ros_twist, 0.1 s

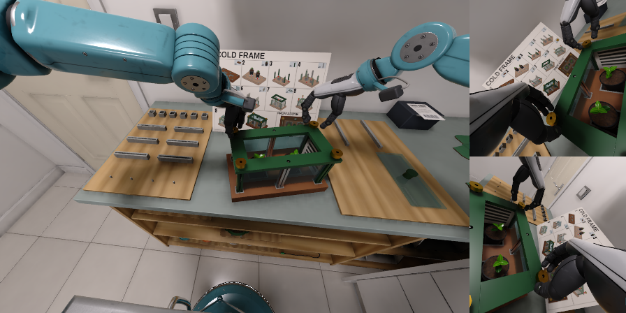R 588 -189 983, 0 0 -100, 60 80 0, 32, tips 15 24 124, 24 70 126, 6 71 126. L 532 44 980, -1 -1 -100, -96 28 0, 31, tips 15 -24 124, 24 -70 125, 7 -70 125. Base. Head 6 49. Camera 189 8 1257, 66 7 -75, 10 -100 0

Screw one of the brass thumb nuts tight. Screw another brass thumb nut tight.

right_twist: {linear: {x: 0.010, y: 0.007, z: 0.001}, angular: {x: -0.01, y: -0.02, z: 1.88}}
right_gripper: {position: 0.029}
right_thumb: {thumb_x: 0.000, thumb_y: 0.000, thumb_z: 0.000}
right_index: {index_x: 0.000, index_y: 0.000, index_z: 0.000}
right_middle: {middle_x: 0.000, middle_y: 0.000, middle_z: 0.000}
left_twist: {linear: {x: 0.000, y: 0.000, z: 0.000}, angular: {x: -0.01, y: -0.01, z: 1.84}}
left_gripper: {position: 0.025}
left_thumb: {thumb_x: 0.000, thumb_y: -0.040, thumb_z: -0.010}
left_index: {index_x: 0.000, index_y: 0.021, index_z: -0.010}
left_middle: {middle_x: 0.000, middle_y: 0.020, middle_z: -0.010}
cmd_vel: {linear: {x: 0.000, y: 0.000}, angular: {z: 0.00}}
head: {pan: 0.00, tilt: 0.00}
